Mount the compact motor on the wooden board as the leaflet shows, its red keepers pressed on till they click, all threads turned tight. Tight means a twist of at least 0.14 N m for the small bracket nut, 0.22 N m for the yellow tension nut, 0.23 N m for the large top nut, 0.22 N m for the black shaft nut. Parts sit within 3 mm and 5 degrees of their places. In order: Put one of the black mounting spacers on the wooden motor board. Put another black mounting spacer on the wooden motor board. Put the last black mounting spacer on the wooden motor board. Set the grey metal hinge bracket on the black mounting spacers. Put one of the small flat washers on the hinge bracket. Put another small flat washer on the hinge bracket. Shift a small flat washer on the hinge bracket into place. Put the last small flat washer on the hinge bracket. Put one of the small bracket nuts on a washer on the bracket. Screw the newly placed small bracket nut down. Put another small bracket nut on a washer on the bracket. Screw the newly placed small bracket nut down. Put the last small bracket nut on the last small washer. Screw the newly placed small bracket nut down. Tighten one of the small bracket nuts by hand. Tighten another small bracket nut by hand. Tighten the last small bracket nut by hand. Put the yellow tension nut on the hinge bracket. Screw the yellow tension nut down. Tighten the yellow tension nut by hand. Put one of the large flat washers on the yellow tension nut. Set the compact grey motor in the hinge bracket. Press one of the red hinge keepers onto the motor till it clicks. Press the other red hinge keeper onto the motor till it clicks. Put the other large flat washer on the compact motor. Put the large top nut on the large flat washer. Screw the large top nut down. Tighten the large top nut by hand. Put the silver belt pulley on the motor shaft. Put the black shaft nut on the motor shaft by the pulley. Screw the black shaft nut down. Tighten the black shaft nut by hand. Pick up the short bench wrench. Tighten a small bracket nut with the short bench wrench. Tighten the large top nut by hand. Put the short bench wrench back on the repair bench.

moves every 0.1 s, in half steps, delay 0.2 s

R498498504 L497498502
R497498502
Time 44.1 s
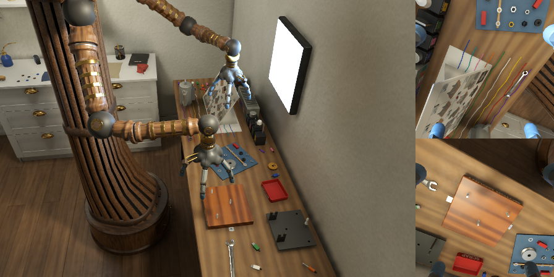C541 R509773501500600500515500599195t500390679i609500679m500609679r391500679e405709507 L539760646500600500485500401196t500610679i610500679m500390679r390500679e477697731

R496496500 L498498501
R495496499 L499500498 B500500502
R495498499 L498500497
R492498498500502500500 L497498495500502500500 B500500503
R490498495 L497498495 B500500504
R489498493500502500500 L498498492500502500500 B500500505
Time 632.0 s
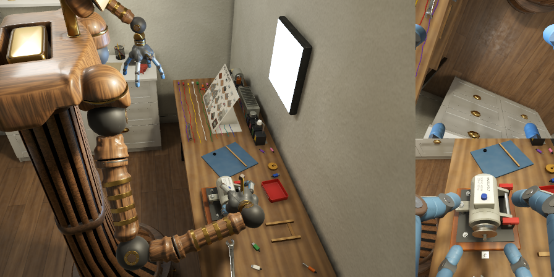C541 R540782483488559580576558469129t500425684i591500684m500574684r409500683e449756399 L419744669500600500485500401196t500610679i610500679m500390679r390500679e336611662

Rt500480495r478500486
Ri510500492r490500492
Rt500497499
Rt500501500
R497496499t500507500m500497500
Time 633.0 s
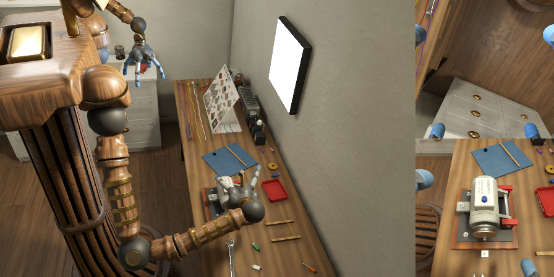C541 R540778483488562578577555468176t500403679i646500658m500598679r354500658e450755397 L419744669500600500485500401196t500610679i610500679m500390679r390500679e336611662

R486524588483496492500t500505500m500488500e533504520
R485538598484496493500t500507500m500488500e537508527
R484540596484496493500t500508500m500488500e543510532
R484542596484496493500t500508500m500488500e546512538
R484542596483496492500t500508500m500488500e550510544
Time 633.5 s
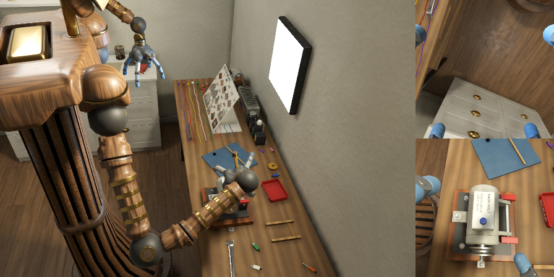C541 R536782507489575565582544463144t500414679i646500658m500578679r354500658e462754401 L419744669500600500485500401196t500610679i610500679m500390679r390500679e336611662

R484540596483496492500t500508500m500488500e555508548
R484540596484496493500t500508500m500488500e559506555
R484542596484496493500t500509500m500488500
R485542595483496492500t500509500m500488500
R485542595481494493500t500511500m500488500
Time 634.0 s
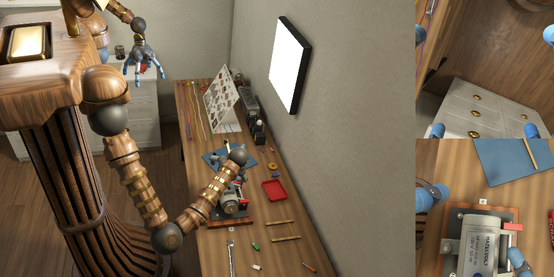C541 R533794533491586551586532460113t500427679i646500658m500560679r354500658e478756415 L419744669500600500485500401196t500610679i610500679m500390679r390500679e336611662

R485540595482494494500t500512500m500488497e566496582
R484542594484496493500t500512500m500488492e561492585
R485540591484496493500t500512500m500489490e557492590
R487540590485496495500t500512500m500489488e551490595
R486540588485496495500t500512495m500488491e546488599
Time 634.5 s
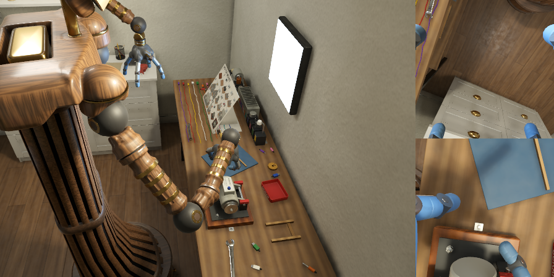C541 R529806559494593535589521460075t500445679i646500658m500540672r354500658e495754438 L419744669500600500485500401196t500610679i610500679m500390679r390500679e335611662

R486538585484494493500t500512490m500489495e542484601
R486538585485494495500t500511488m500490498e538482605
R486538585485494495500t500512489m500494499e540468609
R486538585485496495500t500511494m500496500e536462614
R487536587487496494500t500508497e521466620
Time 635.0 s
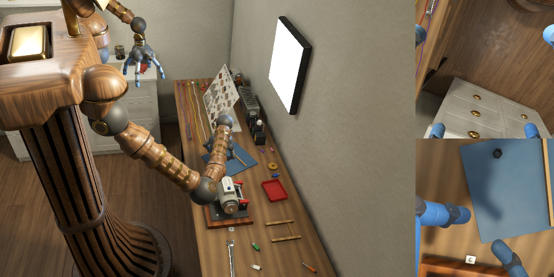C541 R526816581495598521592513462042t500463668i646500658m500526663r354500658e505751461 L418744669500600500485500401196t500610679i610500679m500390679r390500679e335611661

R488536584488494496500t500505499e506470622
R489536582486494497500t500504500m500499500e494468625
R488538573486496497500t500504500e485470621
R491536562488496496500t500502499m500498499e479474608
R495534534491496496500t500502500m500499500e477486575
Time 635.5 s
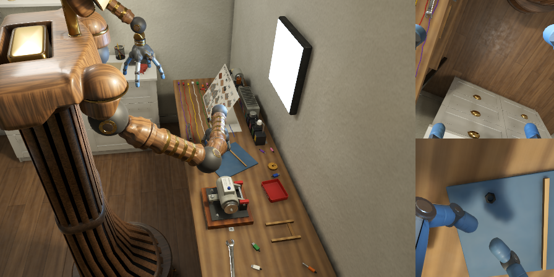C541 R522828606498600505594503466027t500476663i646500658m500523663r354500658e508740500 L418744669500600500485500401196t500610679i610500679m500390679r390500679e335610661

R499530510t500501500e484496543
R500518496499500498500t500501500m500501500
R499506494
hold
hold
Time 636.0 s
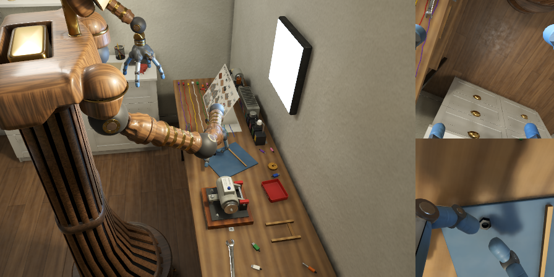C541 R521834611500600500595500468025t500477663i646500658m500522663r354500658e505738511 L419744669500600500485500401196t500610679i610500679m500390679r390500679e335610661

R499508498
R501520497501498502500
R500524496
R500520496
R498518497
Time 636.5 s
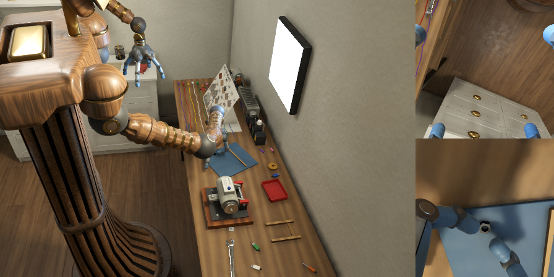C541 R522837611499600500595501468025t500477663i646500658m500523663r354500658e504738511 L418744670500600499485499401196t500610679i610500679m500390679r390500679e335610661

R498514497
R498508497
hold
Rt500502501m500498501
Rt500504501m500496501
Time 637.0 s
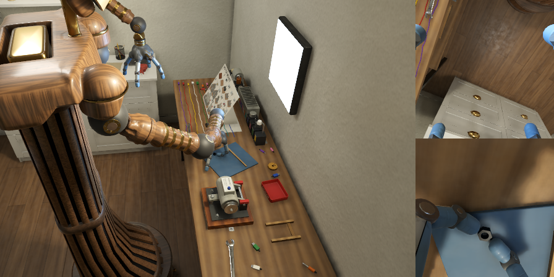C541 R522841611499600500595501468025t500478662i646500658m500522662r354500658e502740512 L418744669500600499485500401196t500610679i610500679m500390679r390500679e335610661

Rt500504501
Rt500505500m500496500
Rt500505500m500496500
Rt500502500m500496500
Rt500500499i499500501m500498499r501500501
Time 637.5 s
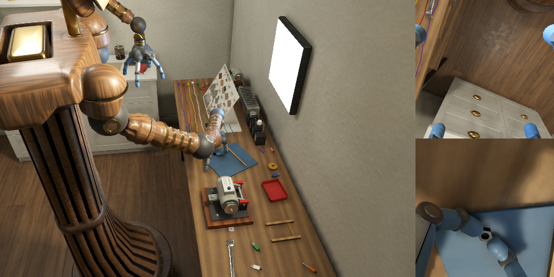C541 R522841611499600500595501468014t500484663i646500658m500518662r354500658e502740512 L418744669500600499485499401196t500610679i610500679m500390679r390500679e335610661

Rt500502498i493500506m500496497r507500506
hold
Ri492500506m500496498r508500506
Ri492500506r508500506
Rt500503499i492500506r508500506
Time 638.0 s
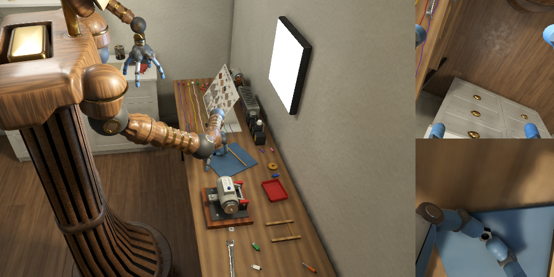C541 R522841611499600500595501468013t500484662i639500663m500517662r361500663e502740512 L418744669500600499485499401196t500610679i610500679m500390679r390500679e335610661

Ri492500505r508500505
R498500497i492500505r508500505
R498494497i493500504r508500505
R498484497i493500504r508500504
R499478498
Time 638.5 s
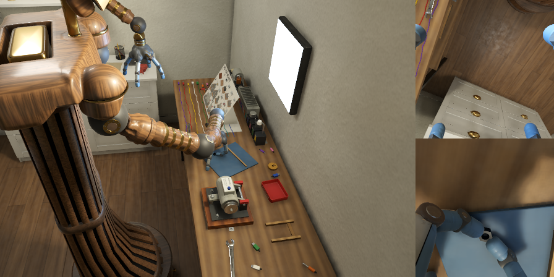C541 R522841611499600500595501468012t500485662i628500671m500517662r372500671e502740512 L418744669500600499485499401196t500610679i610500679m500390679r390500679e335610661

R500474496
R501468490504502500500
R506464480507504500500
R513462459514510503500
R519460442522516505500
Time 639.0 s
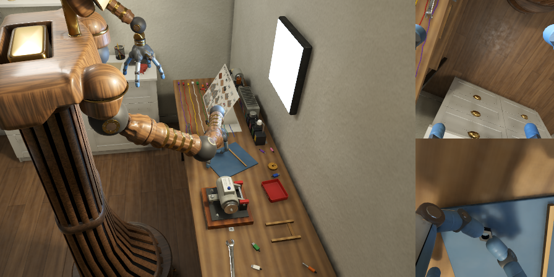C541 R522834609499600503594501467013t500485663i622500674m500517662r379500674e506740506 L418744669500600499485499401196t500610679i610500679m500390679r390500679e335610661

R523458434525518506500
R524456432525518506500
R524456432524518509500
R526454431525518511500e474532396
R528448427526518512500e469528399
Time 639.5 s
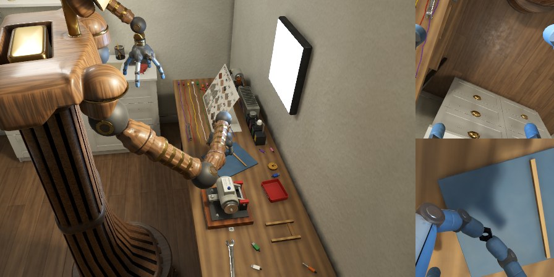C541 R528823595497597523588513455013t500485663i622500674m500517662r379500674e505749480 L419744669500600499485499401196t500610679i610500679m500390679r390500679e335610661

R534444421526518512500e459530406
R536440420526518512500e454528416
R536436420525516515500e455522426
R534436421525514515500e457516437
R535436423523514514500e462512446
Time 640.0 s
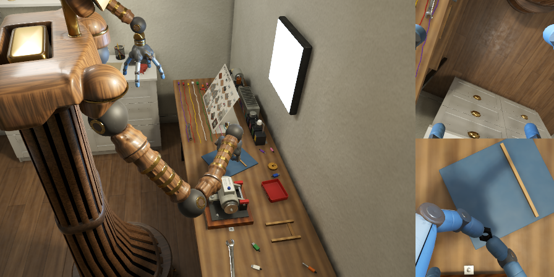C541 R536808575493588547577535447013t500485663i622500674m500517662r379500674e494759452 L418744669500600499485499401196t500610679i610500679m500390679r390500679e335611661

R534438421521514515500e465510454
R534440416521512515500e467508457
R531444413521512515500e467508461
R529450410521512515500e467506464
R526462405521510515500e464508468
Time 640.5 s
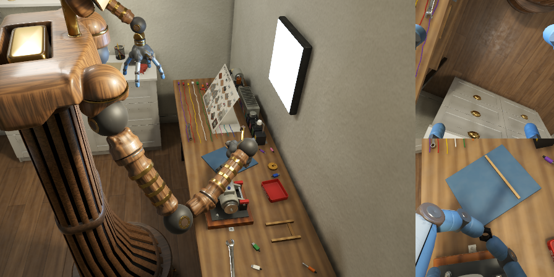C541 R547789552490573568563557448013t500485663i622500674m500517662r379500674e480763435 L418744669500600499485499401196t500610679i610500679m500390679r390500679e335611662

R523476399522508517500e462510472
R518488395522508517500e459510475
R513502394520508518500e457510479
R508514394520508518500e458512485
R502526396521508520500e460512492
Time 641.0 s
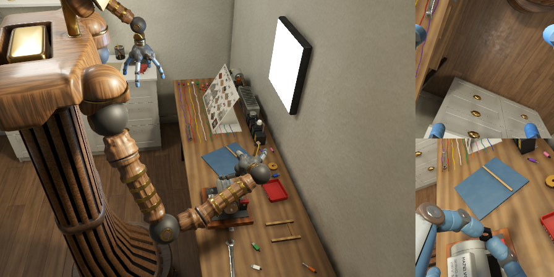C541 R553782526488556582548575456013t500485663i622500674m500517662r379500674e468767427 L418744669500600499485499401196t500610679i610500679m500390679r390500679e335611662

R497536399522508522500e464512494
R490548403525508522500e470510497
R484558409525506522500
R480564416524504525500
R475570428524504525500
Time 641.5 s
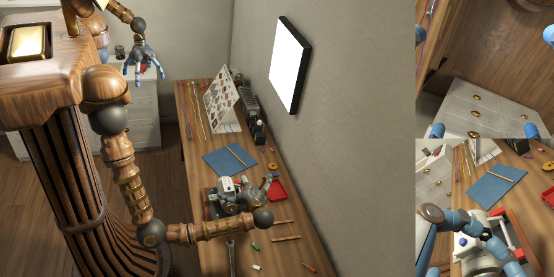C541 R551792499486533593529591472013t500485663i622500674m500517662r379500674e457771427 L418744669500600499485500401196t500610679i610500679m500390679r390500679e335611662

R470574439524504525500
R465574451524502525500
R463568466521500523500
R468558478518500517500
R475542485513500513500
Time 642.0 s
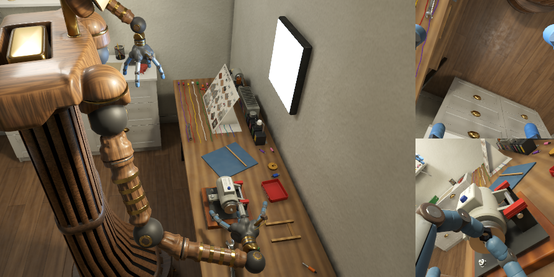C541 R544808485485509599509599492013t500485663i622500674m500517662r379500674e456771428 L419744669500600500485500401196t500610679i610500679m500390679r390500679e335611662

R485524490505498509500
R492510495
hold
R497500499500500500500
hold
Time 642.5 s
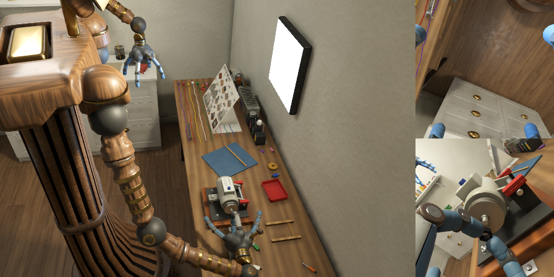C541 R540816482485500599500600500013t500485663i622500674m500517662r379500674e458771429 L419744669500600500485500401196t500610679i610500679m500390679r390500679e336611662

hold
R497498511e501498497
R496498521e497502502
R496498521
R496498516500500500500
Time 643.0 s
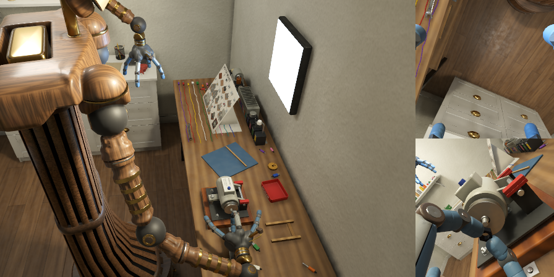C541 R540816485485500599500600500013t500485663i622500674m500517662r379500674e458771429 L419744669500600500485500401196t500610679i610500679m500390679r390500679e336611662

R496498512
R496500509
hold
R499498503
hold
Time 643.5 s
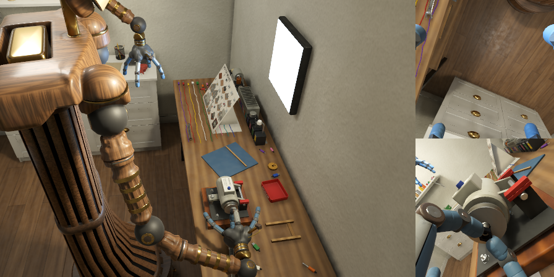C541 R539816488485500599500600500013t500485663i622500674m500517662r379500674e456772431 L418744669500600500485500401196t500610679i610500679m500390679r390500679e336611662

R498498501
R496498500
hold
R496500500
R497502502
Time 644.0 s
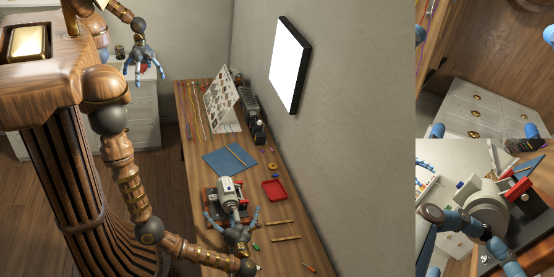C541 R539816489485500599500600500013t500485663i622500674m500517662r379500674e456772431 L419744669500600500485500401196t500610679i610500679m500390679r390500679e336611662

R499502503
R501500502
R501498502
hold
R498498501t500503498i499500501m501495497
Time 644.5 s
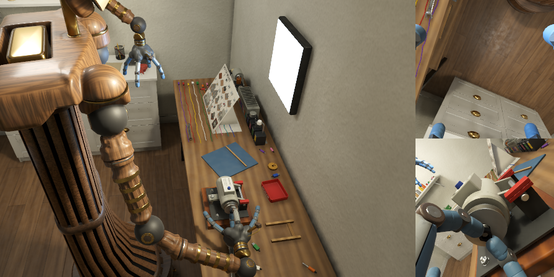C541 R539816490485500599500600500012t500485663i622500674m500517662r379500674e456772432 L419744669500600500485500401196t500610679i610500679m500390679r390500679e336611662

R497498502
hold
Rm500497498
Rt500501500m500499500
Rt500499500i501500500m500501500
Rt500498500m500501500
Rt500498500m500502500
Rt500497500m500503500
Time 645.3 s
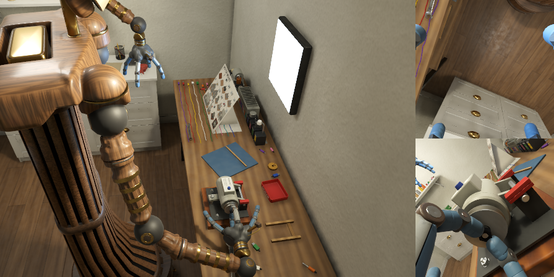C541 R539816490485500599500600500014t500484663i623500675m500518662r379500674e456773432 L419744669500600500485500401196t500610679i610500679m500390679r390500679e336611662

Ri499500500
hold
Rt500499500i510500493m500500501r488500493
Rt500499500i515500491r485500491
Ri516500489r485500490
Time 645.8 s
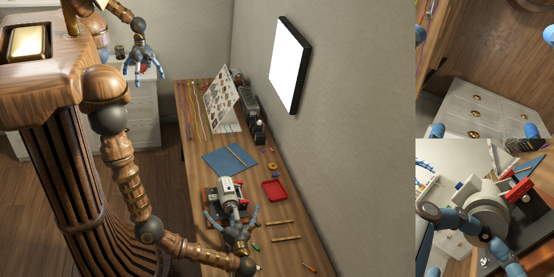C541 R539816490485500599500600500020t500481663i624500674m500520662r377500673e456773432 L418744669500600500485500401196t500610679i610500679m500390679r390500679e335611662

Ri514500490r488500492
Ri508500493r491500494
R502500499i510500492r493500495
R515500502i505500496r496500497
R525496503i504500496r498500498
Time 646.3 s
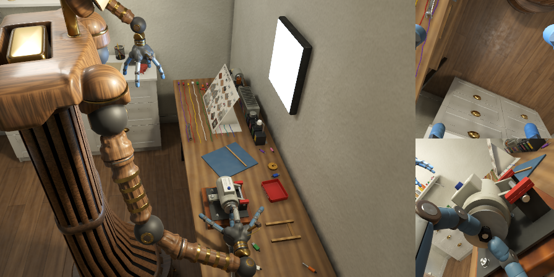C541 R539816490485500599500600500020t500480663i642500661m500520663r356500660e456773432 L418744669500600500485500401196t500610679i610500679m500390679r390500679e336611662

R504480500
R471470494r498500498
R448494492
R446522493m496496498e463514513
R484536500m495493496e515490479
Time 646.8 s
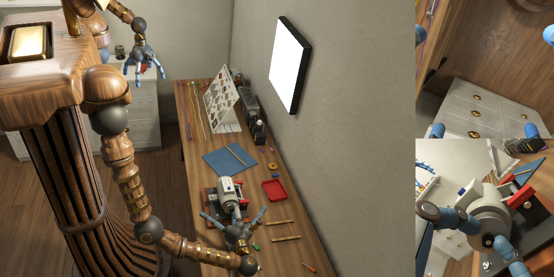C541 R537814490485500599500600500026t500480663i646500658m505526666r357500660e452774434 L419744669500600500485500401196t500610679i610500679m500390679r390500679e335611662

R533536504500498500500m498497498e570464450
R557508505m499499499e580460454
R557478505
R513464502t500506497m500501500
R465462493t500502499
